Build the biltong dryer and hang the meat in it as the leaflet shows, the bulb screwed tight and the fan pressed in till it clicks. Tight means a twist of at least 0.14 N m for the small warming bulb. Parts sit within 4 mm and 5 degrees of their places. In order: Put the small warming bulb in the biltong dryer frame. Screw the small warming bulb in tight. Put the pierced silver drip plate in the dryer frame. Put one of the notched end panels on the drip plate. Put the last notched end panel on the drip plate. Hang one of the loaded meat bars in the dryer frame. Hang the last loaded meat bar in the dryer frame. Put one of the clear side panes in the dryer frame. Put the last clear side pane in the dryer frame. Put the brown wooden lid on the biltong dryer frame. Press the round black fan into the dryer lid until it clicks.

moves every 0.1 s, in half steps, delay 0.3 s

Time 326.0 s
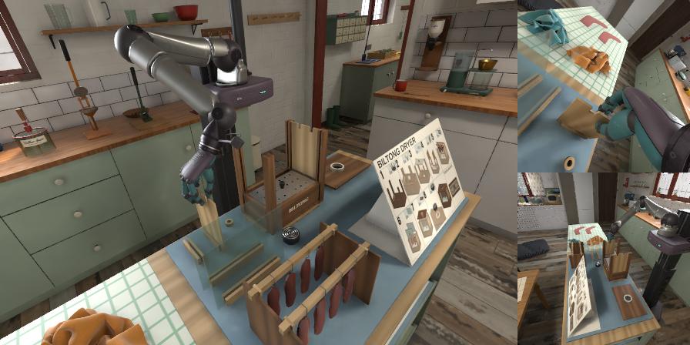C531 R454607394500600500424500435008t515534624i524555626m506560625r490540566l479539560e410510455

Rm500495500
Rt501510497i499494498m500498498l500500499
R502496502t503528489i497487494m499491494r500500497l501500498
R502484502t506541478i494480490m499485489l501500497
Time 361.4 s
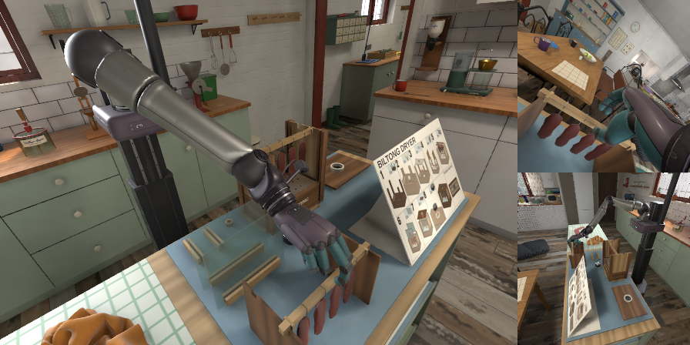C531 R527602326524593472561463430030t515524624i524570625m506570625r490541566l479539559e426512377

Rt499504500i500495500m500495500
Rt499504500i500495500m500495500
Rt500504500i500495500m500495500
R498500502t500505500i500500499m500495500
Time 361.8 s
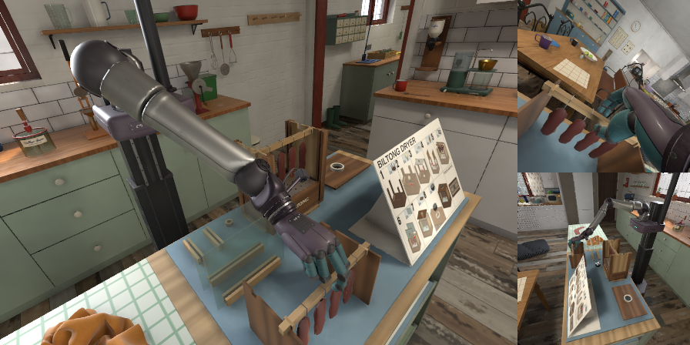C531 R527608326524593472561463430021t516529624i524565625m507565625r490541566l479539559e427517377

Rt500505500i500501500m500499500
Rt500501500i500499500m500499500
Rt502515494i499490498m499491496r500500499l500500499
Rt504530485i497482493m498483491r500500497l500500497
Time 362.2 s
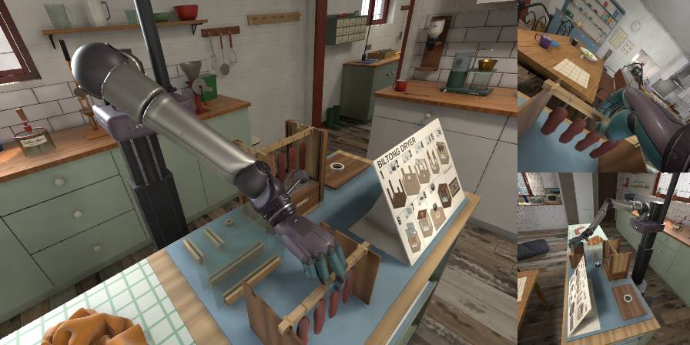C531 R527608326524593472561463430012t515533625i524561626m507561626r490541566l479539559e427517377

Rt505538479i496478491m498479488
Rt505535481i496480491r500500497
Rt506536480i496479491m499480489r500500497l501501498
Rt505535480i496480491l501501498
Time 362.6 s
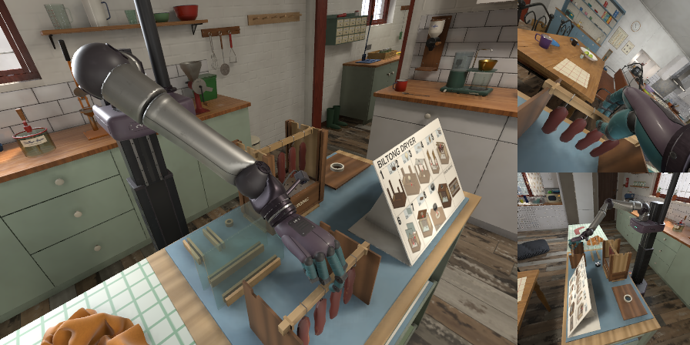C531 R527608326524593472561463430007t515537624i524559625m506559625r490541564l479539558e427517377

R498496502t504532483i498482492m497482491r500500497l501501498
R498488502t504530485i499483493m496483492l500500498
R498476502t503528486i499484493m496484492r500501497l500500498
R498458502t502526488i498486495m496485493l500500498
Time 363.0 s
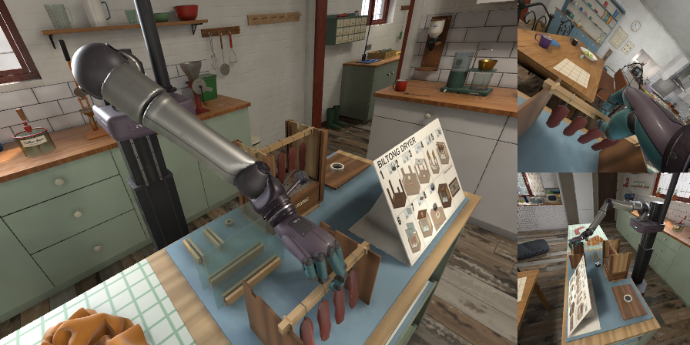C531 R527608326524593472561463430006t515538623i521559625m509559625r490541561l479540555e427517377

R498446502t503525489m499486493r500501498l500501498e491466503
R498446502t502524489i498488495r500501498e493466503
R498456502t502523490i498489496m497487494e495472503
R498470502t502522491m499489494r500501499l500501499e499480504
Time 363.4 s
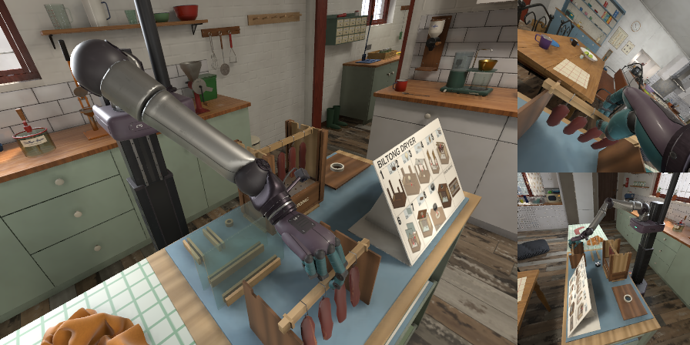C531 R527606326524593472561463430006t516537623i523558625m508558625r490541558l479540553e427515377

R498484502e502490502
Rt502523490i498488495m500488494e502500500
hold
hold
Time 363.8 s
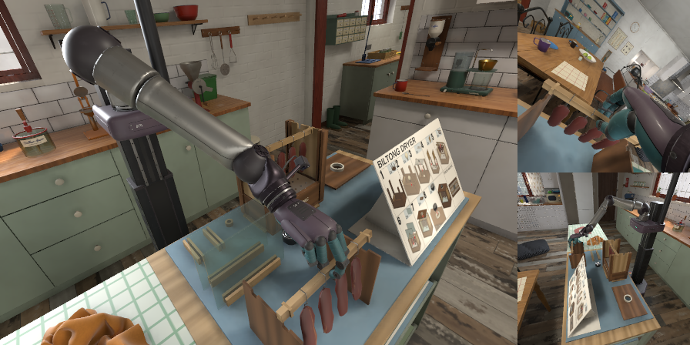C531 R527599326524593472561463430006t515537624i523558625m506558625r490542556l478541551e425510377

Rt503526489m498487494
R498494502t503527488i498488495m498487493
R498482502i498487495
R497464504
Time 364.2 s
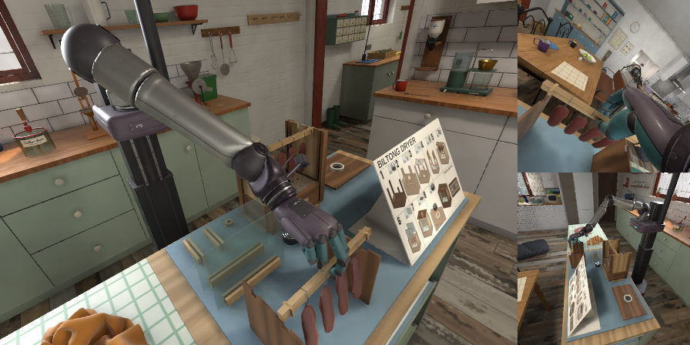C531 R527598326524593472561463430006t515536624i523558625m507558625r490542556l478542551e425510377

R495436505
R493408507
R490382512
R487364518
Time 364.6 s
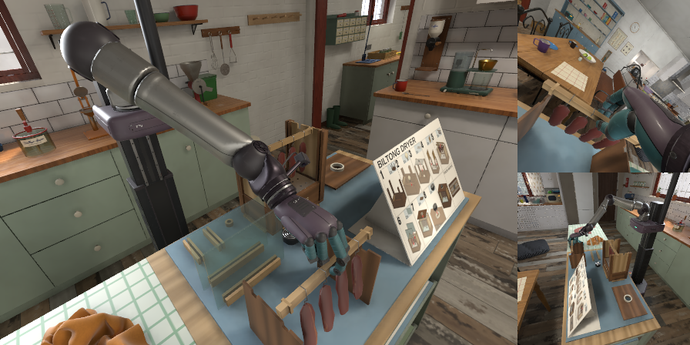C531 R527597326524593472561463430006t515536624i523558625m506558625r490542556l478542551e425508378

R483354530e478384547
R479354539e472384554
R475356552
R473362564
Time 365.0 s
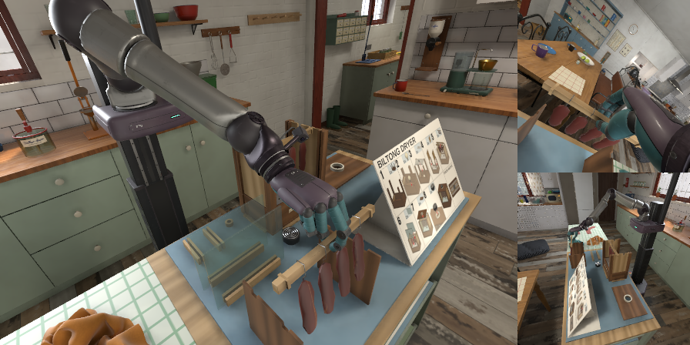C531 R526584327525593472561463430006t515536624i523558625m506558625r490542556l478542551e423494382

R473370576502500500500
R473378589504500503500
R473388601505500505500e465408585
R475396611507500505500t502527488m499487494
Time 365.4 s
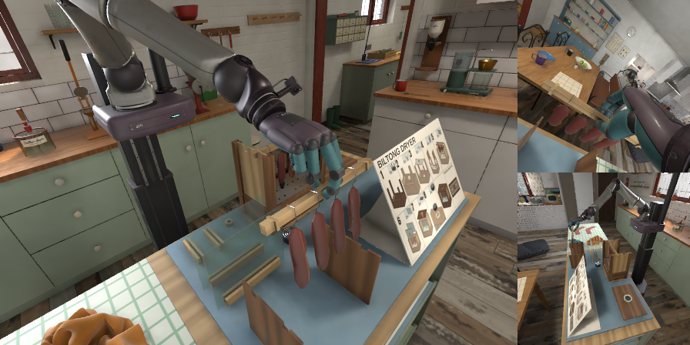C531 R523558334525593472561462430006t515536624i523558625m506558625r490542556l478542551e419476391

R475408620509500506500
R478416626509500506500
R481426633509500508500
R483434637509500508500
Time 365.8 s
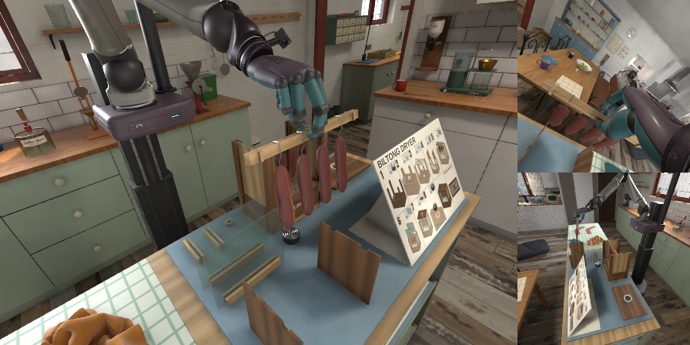C531 R519540348523594474561465429006t515536624i523558625m506558625r490542556l478542551e413460404

R486442642509500508500
R487450646509500508500
R489456648509500508500
R488464650509500508500
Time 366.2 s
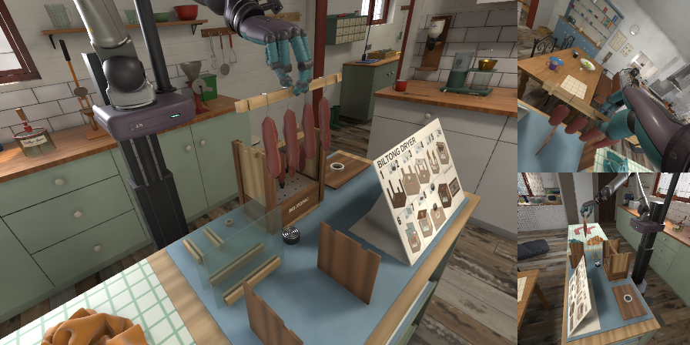C531 R516528368520595478562470427006t515537624i523558625m505558625r490542556l478542551e408450418

R488474650507500505500
R488484650507500505500t502526489m500488494
R486498650507502505500
R487512648509500508500
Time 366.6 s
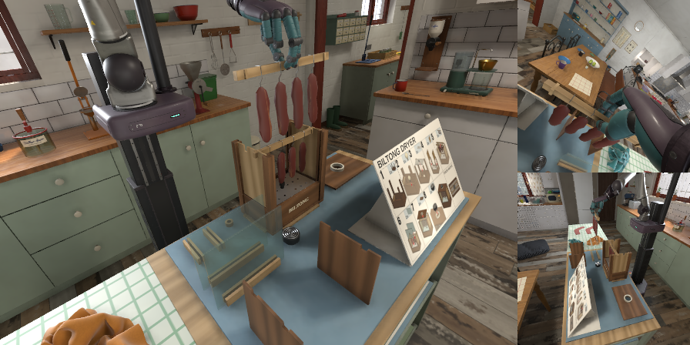C531 R514521391517597482563475426006t515537624i523558625m505558625r490542556l478542551e404445430

R484536641
R482560629507500505500
R479590608
R479612586
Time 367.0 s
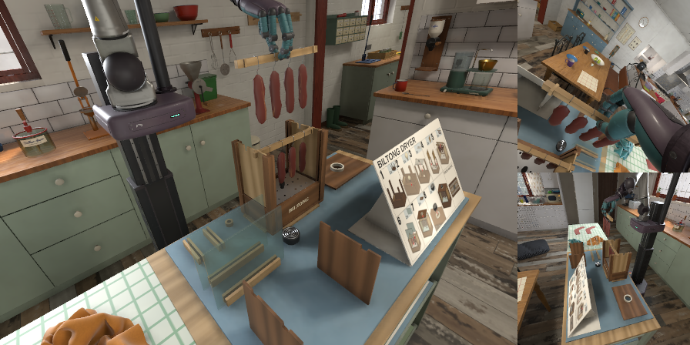C531 R513520415514598485563480425006t514536624i523558625m505558625r490542556l478542551e403442438

R482630560t502525489i498488495
R483640542
R485646526
R487646516
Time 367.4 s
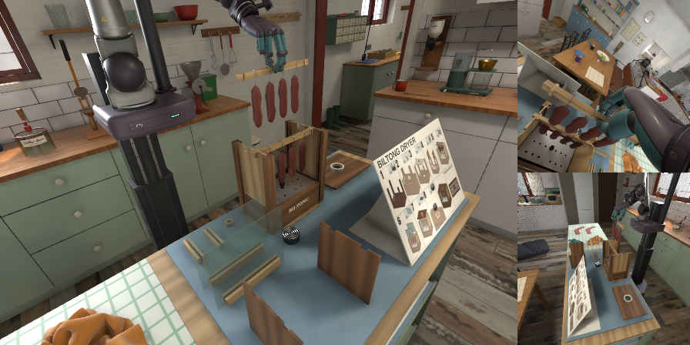C531 R511530432512599488563483424006t514536624i523557625m505558625r490542556l478542551e409444437

R490636509
R493618505
R495592503
R495566503
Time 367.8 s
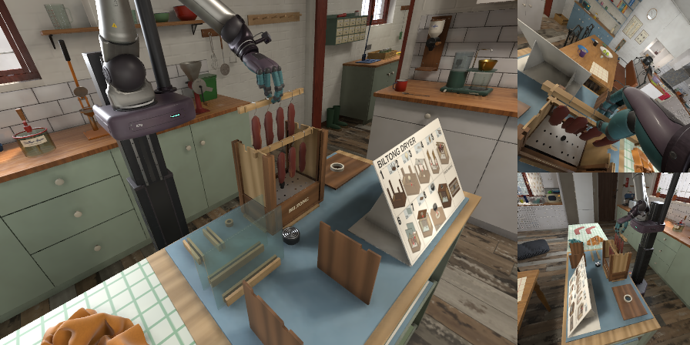C531 R508555439511599488563484424006t514536624i523557625m505558625r490542556l478542551e425450430

R495538503e535530486
R494518501
hold
hold
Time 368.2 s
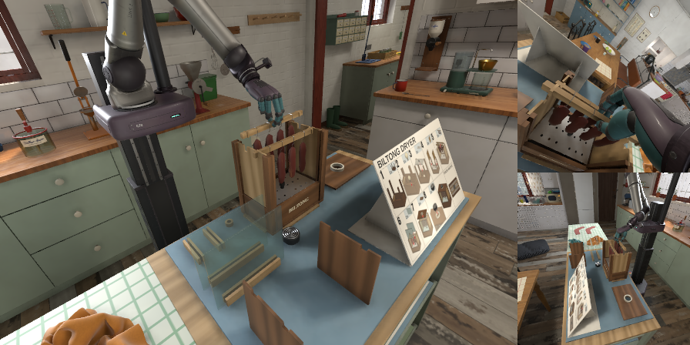C531 R508571439511599489564484424006t514536624i523557625m505558625r490542556l478542551e438459426

hold
hold
hold
hold
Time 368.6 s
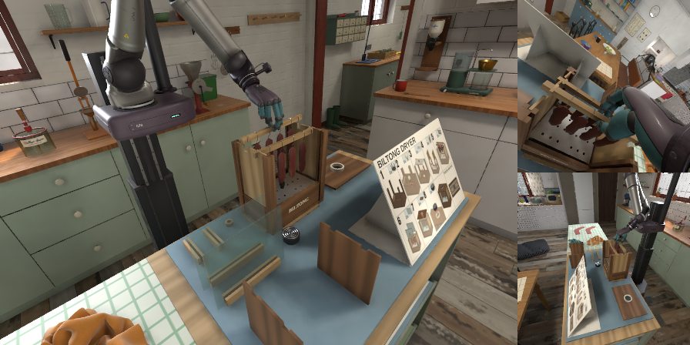C531 R508574439512599488564484425006t514536624i523557625m505558625r490542556l478542551e440461425

hold
R496498497
hold
hold
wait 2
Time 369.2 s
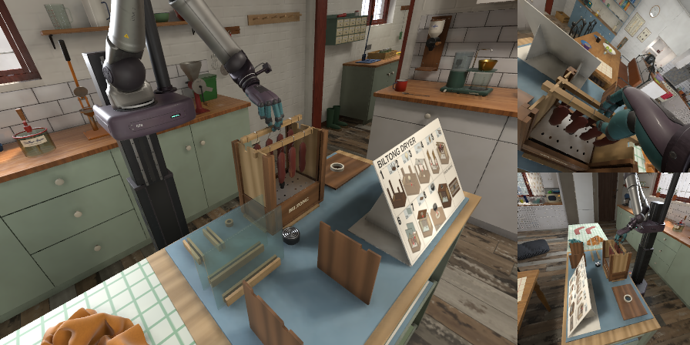C531 R508574439511599488564484425006t514536624i523557625m505558625r490542556l478542551e440461424

R496498501
R496500501
R498504502500502500500
R498506500
R500508500
R500506500498502502500
R500506500
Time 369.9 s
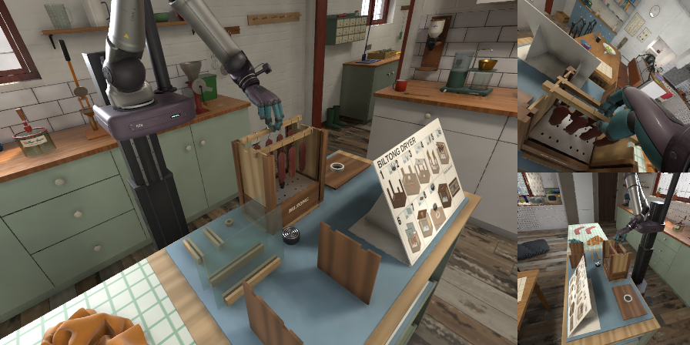C531 R508574439511599488563484424006t514536624i523557625m505558625r490542556l478542551e441461424

hold
R498504500500502500500
R496506499
R496508499
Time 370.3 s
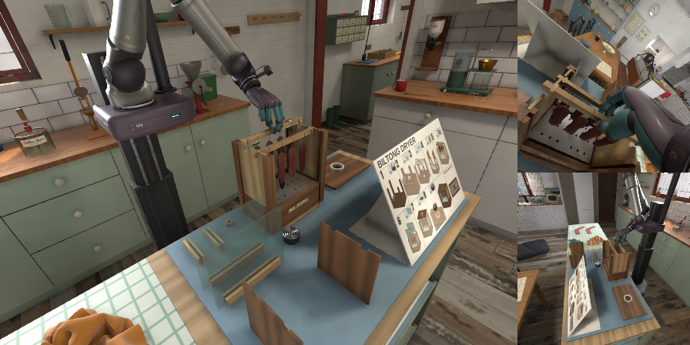C531 R508576439511599488563484424006t514536624i523557625m505558625r490542556l478542551e442462424

R496510501i498487495
R498510502
R498508502
hold
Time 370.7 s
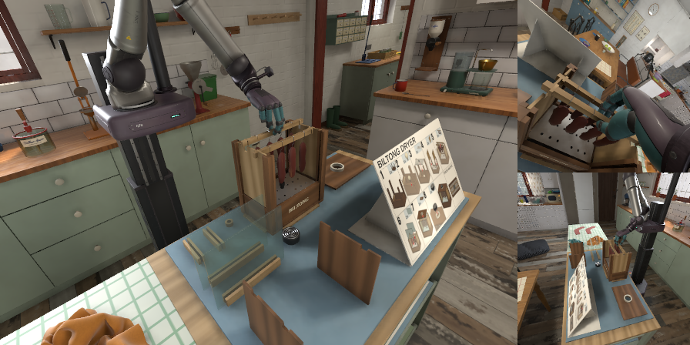C531 R508577439510599488562484423006t514536624i523557625m505558625r490542556l478542551e444463424

hold
R496498499
hold
Rt502525489m501489495
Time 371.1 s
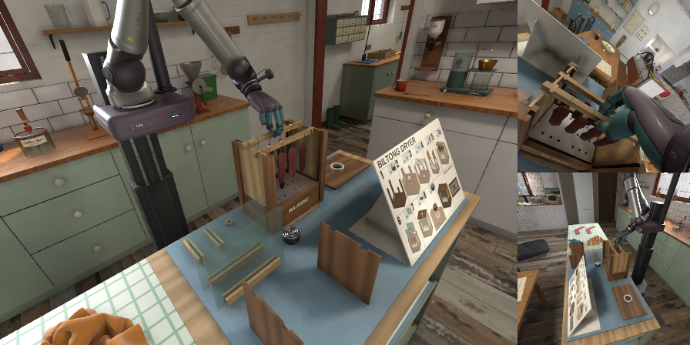C531 R508579439510599488562484423006t514536624i523557625m505558625r490542556l478542551e445464424

hold
hold
R498502500
R498504502t501524490i498488495m499490496
R498510502t501523490
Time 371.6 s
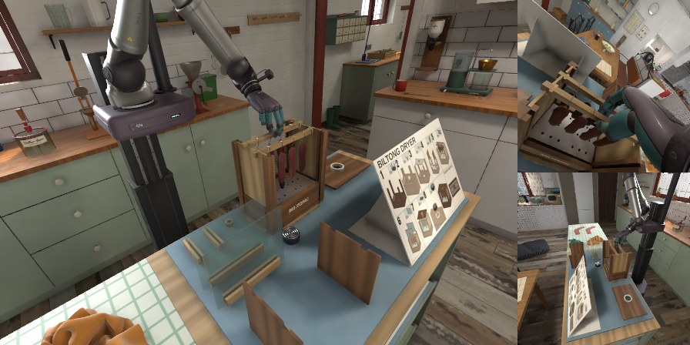C531 R508579439510599488562484423006t514536624i523557625m507558625r490542556l478542551e445464424

R496512501
R496512501
R496510499t501522491m498491496
hold
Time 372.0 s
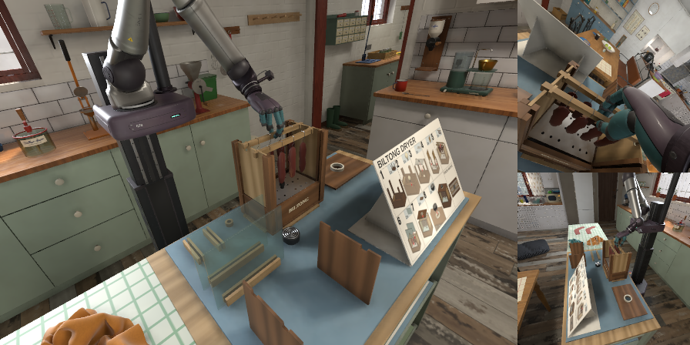C531 R508580439510599487562484423006t514536624i523557625m507558625r490542556l478542551e446465424

hold
hold
R498500502t501517494i498492497m500493497
Rt500506498i499497499m500497499
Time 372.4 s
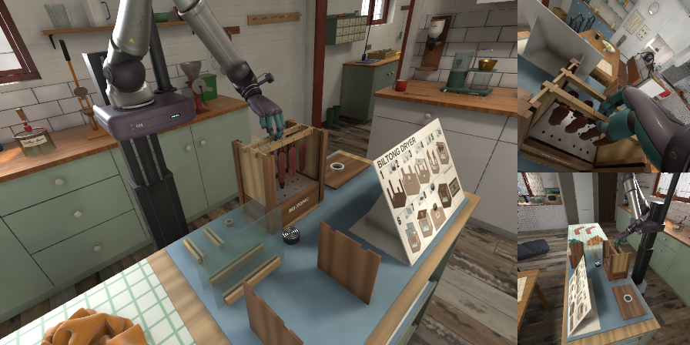C531 R508582439510599487562484423006t514536624i523557625m506558625r490542556l478542551e447466424

Rt500499500i500501500m500501500
R496500499t500497500i501503500m500503500
Rt500495500i501505500m500505500
Rt501486500i500514500m500514500r500500503l500498504
Rt501488500i500512500m500511500r500499504l500499503
Rt501492500i500508500r500498507l501498506
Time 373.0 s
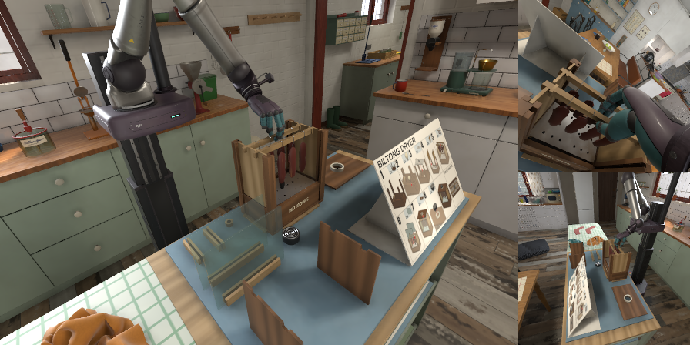C531 R508582439510599488562484423011t514533624i523560625m506560625r490542556l478542551e447466424

Rr500499504l501500503
Rr500500504l500500503
Rr500500502l500500502
Rr500500502
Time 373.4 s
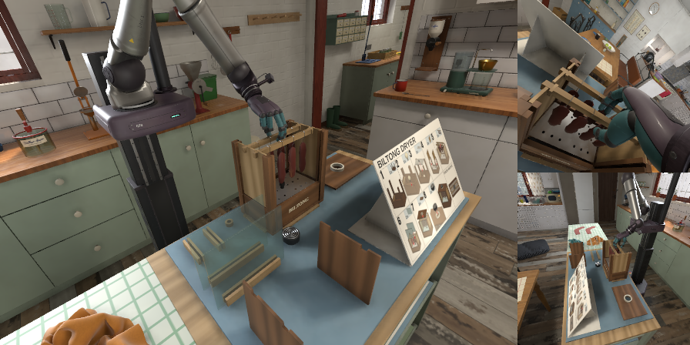C531 R508582439510599488562484423035t515522624i524572625m506572625r490541561l478540556e447466424

R496496501r500500502
R496482501r500500502l500500501
R494464497r500499501
R490444476502500500500r500499501
R482432448l501499501
R474436416504498503500
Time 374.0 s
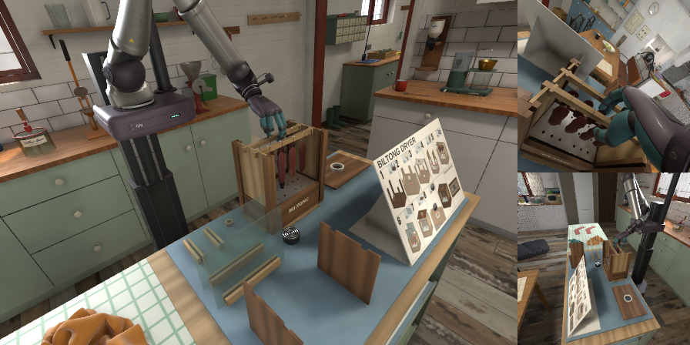C531 R508582439510599488562484423035t515521624i524572625m506572625r490541565l478540558e447466424

R466448391506498503500
R462464376505498505500
R462478368505498505500e415474477
R460490365505498505500e427486473
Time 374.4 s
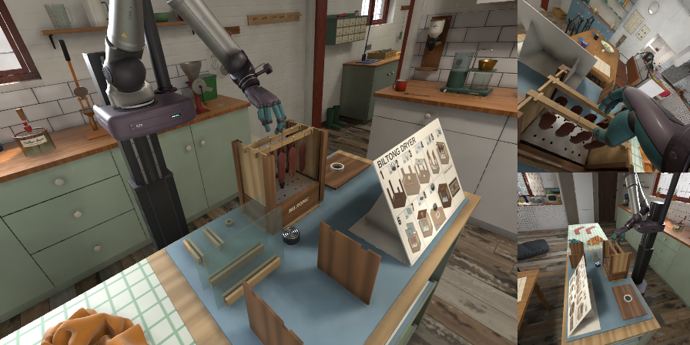C531 R507573433510599488562485423035t515521624i524572625m506572625r490540566l479539560e436459423

R460500365e438494469
R460508365506500503500e449502465
R460516367506500503500
R460526367505498505500
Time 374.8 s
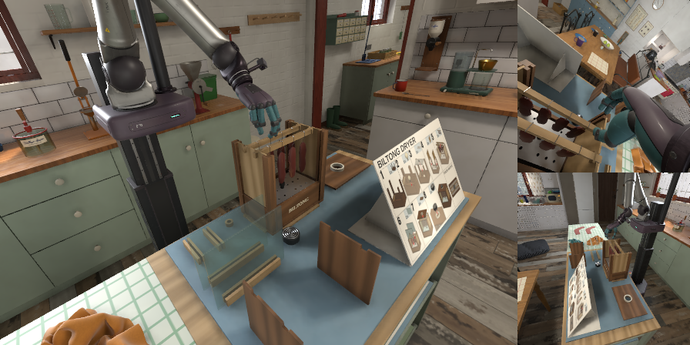C531 R501569413507599492563489424035t515521624i524572625m506572625r490540566l479539560e422453420

R462534370503498505500
R463542372503498505500
R464550376504500503500
R464562380506500503500e492552428
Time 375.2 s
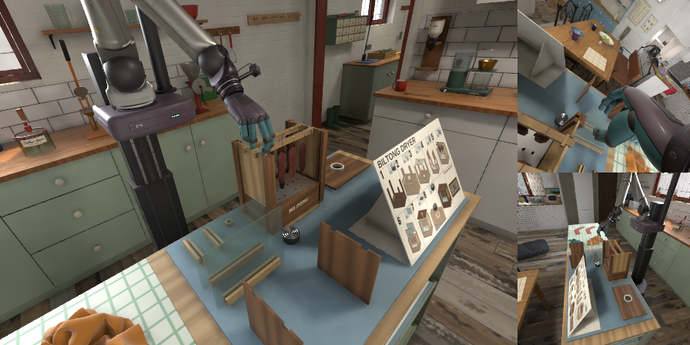C531 R496571392505600495564493423035t515521624i524572625m506572625r490540566l479539560e415454414

R467572387506498503500e495560424
R471580400505498505500e499568423
R476584417e502572427
R482576442502500502500e501566437
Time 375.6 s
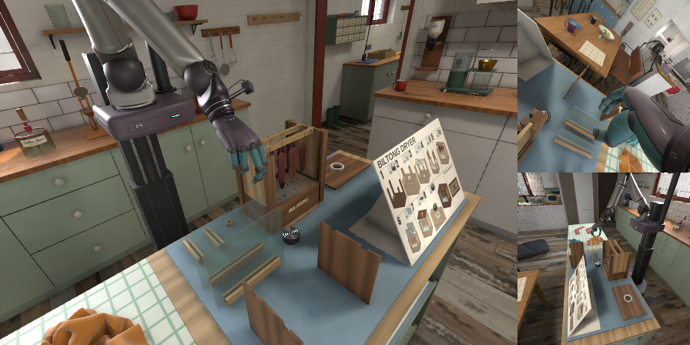C531 R491578373503600497565496424035t515521624i524572625m506572625r490540566l479539560e413460405

R489562468e500556451
R494538485500500500500e499538469
hold
R498506500
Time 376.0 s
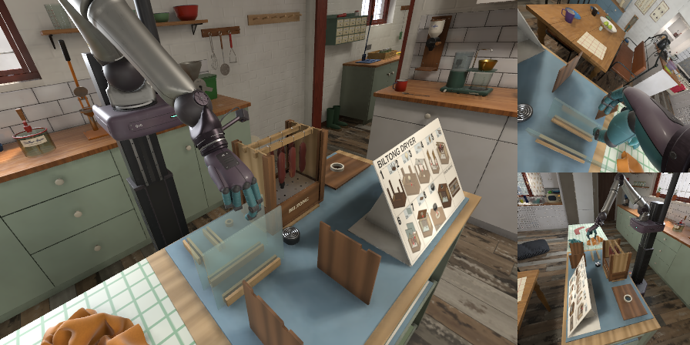C531 R487591358500600500566500424035t515521624i524572625m506572625r490540566l479539560e414470394

hold
hold
hold
hold
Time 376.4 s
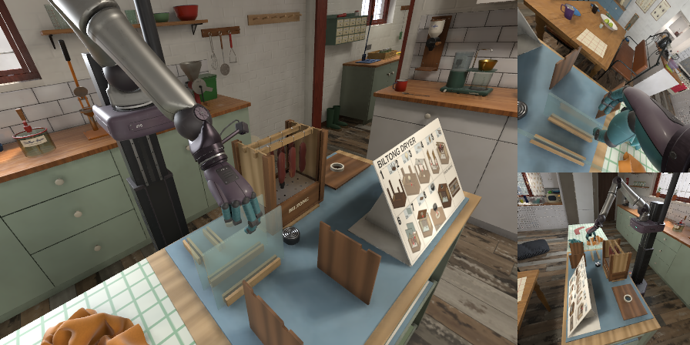C531 R486596356500600500566500424035t515521624i524572625m506572625r490540566l479539560e413475390

hold
hold
R499500504
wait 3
R498498502
hold
hold
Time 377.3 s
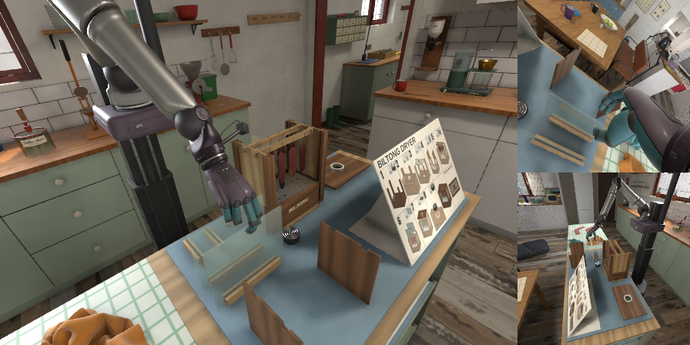C531 R487597357500600500566500424035t515521624i524572625m506572625r490540566l479539560e413475390

Re493506493
Re475518479
Re457532468
Re444544460
Re438552457
Re449546465
hold
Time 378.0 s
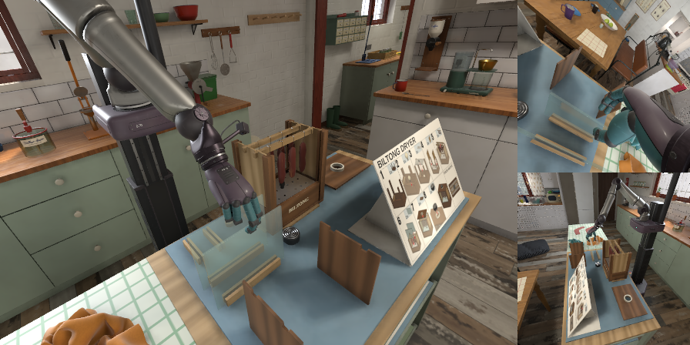C531 R487597357500600500566500425035t515521624i524572625m506572625r490540566l479539560e410477388

hold
hold
hold
hold
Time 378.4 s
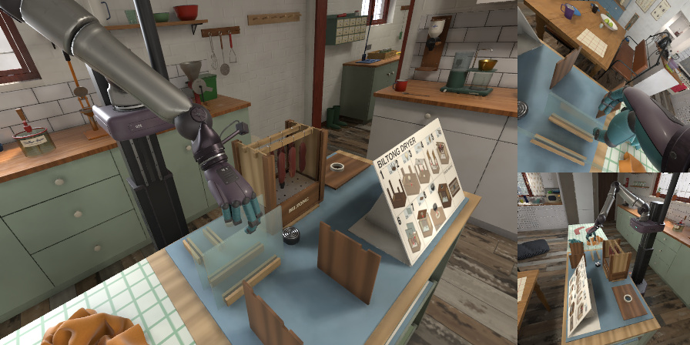C531 R486597356500600500565500424035t515521624i524572625m506572625r490540566l479539560e402484382

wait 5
R498514502t500504500i500496500m500495500
R498530502
R498544502t500504500i500496500m500495500
R498546502t500504500i500496500m500495500e502546476
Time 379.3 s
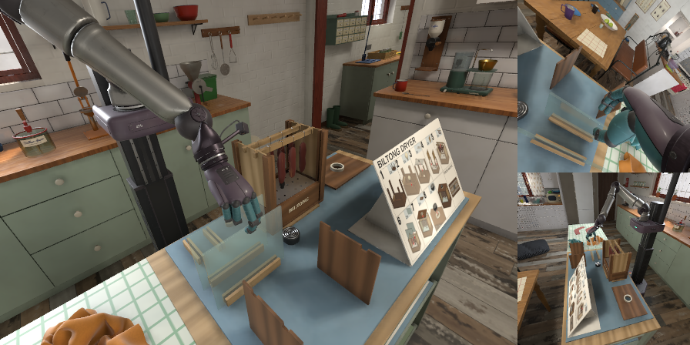C531 R487596357500600500566500424035t515521624i524572625m506572625r490540566l479539560e401484382

R498540502i500496500m500495500
R498530502t500503500i500496500m500495500
R498518502t500503500i500496500m500495500
Rt500504500i500496500m500495500
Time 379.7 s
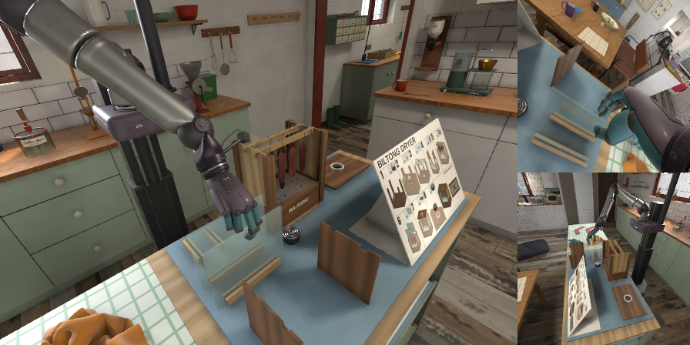C531 R487603357500600500566500425024t515527624i524566625m506565626r490540566l479539560e402489379

Rt500504500i500496500m500494500
Rt500504500i500495500m500494500
Rt500504500i500495500m500494499
Rt500504500i500495500m500494499
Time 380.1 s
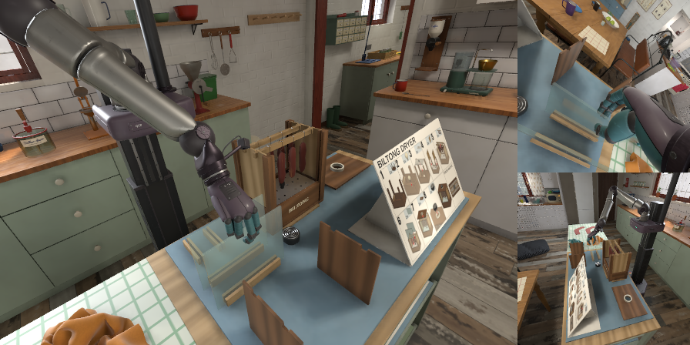C531 R486606357500600500566500425015t515530624i524561625m506559626r490540566l479539560e402493377

Rt500504500i500495500m500496500
Rt500502500i500495500m500500501
Rt500501500i500498500m500499500
Rt501517494i498493497m499491495r500501498l500500499
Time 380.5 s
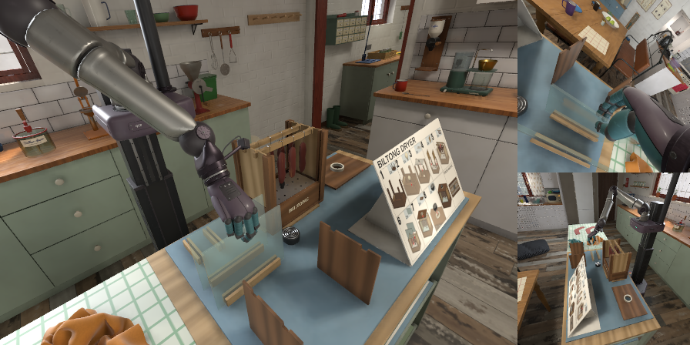C531 R486606357500600500566500424005t515534624i524556625m506553625r490540566l479539560e402493377

Rt504533485i496486493m498483490r500500497l500500497
R498486502t506542475i495481489m498478485l501500497
R498470502r500500497
R498450502t506541476i496481490m497477486r500500497l501501497
